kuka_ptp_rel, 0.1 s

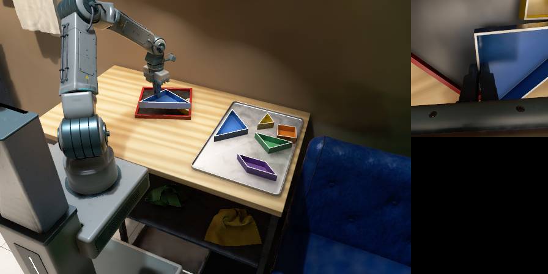R joints -37 46 -42 97 38 52 -1, 592 75 82, 0 0 -100, -34 -94 0, 3. Torso joints 507. Base. Camera -472 -555 834, 73 27 -63, 38 -92 4

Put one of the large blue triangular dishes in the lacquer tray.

PTP_REL {A1 -0.08, A2 0.32, A3 0.09, A4 -0.35, A5 0.01, A6 0.16, A7 0.56}
GRIP(0.5)
